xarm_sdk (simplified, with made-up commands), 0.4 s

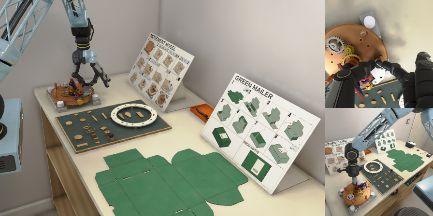R 457 568 87, 5 1 -100, 98 -18 4, 14, tips 0 -20 176, 30 102 174, 0 18 177, -30 95 177. Base. Camera 290 -1028 804, 29 83 -47, 95 -31 5
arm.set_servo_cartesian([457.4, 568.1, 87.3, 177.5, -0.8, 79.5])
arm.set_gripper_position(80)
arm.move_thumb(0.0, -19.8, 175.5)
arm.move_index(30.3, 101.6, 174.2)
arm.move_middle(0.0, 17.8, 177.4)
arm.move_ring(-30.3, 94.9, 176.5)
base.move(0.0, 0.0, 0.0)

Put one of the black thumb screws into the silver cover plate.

arm.set_servo_cartesian([457.5, 568.5, 83.5, 177.5, -0.8, 79.5])
arm.set_gripper_position(0)
arm.move_thumb(0.0, -9.0, 171.6)
arm.move_index(30.3, 107.6, 169.9)
arm.move_middle(0.0, 2.5, 171.6)
arm.move_ring(-30.3, 94.8, 176.6)
base.move(0.1, 0.1, 0.0)
